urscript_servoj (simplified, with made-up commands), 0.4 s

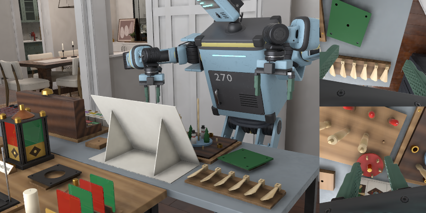R joints 102 59 -73 125 89 -99 36, 403 -262 188, 1 0 -100, -48 88 0, 40. L joints 146 61 -111 109 -73 93 -140, 450 330 281, 0 0 -100, 11 99 0, 110. Torso joints 439. Base. Camera 1658 789 551, -76 -61 -24, -62 78 -4
right: servoj([1.7825, 1.0379, -1.2737, 2.1849, 1.5619, -1.7293, 0.6362])
right: rq_move(162)
left: servoj([2.5448, 1.0641, -1.9348, 1.9072, -1.2716, 1.6203, -2.4480])
left: rq_move(0)
set_torso([0.439])
set_base([0.000, 0.000, 0.0000])

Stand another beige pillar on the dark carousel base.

right: servoj([1.7367, 1.1122, -1.2810, 2.1942, 1.5317, -1.6957, 0.5771])
left: servoj([2.5457, 1.0636, -1.9347, 1.9078, -1.2717, 1.6210, -2.4469])
set_base([0.000, 0.000, 0.0001])
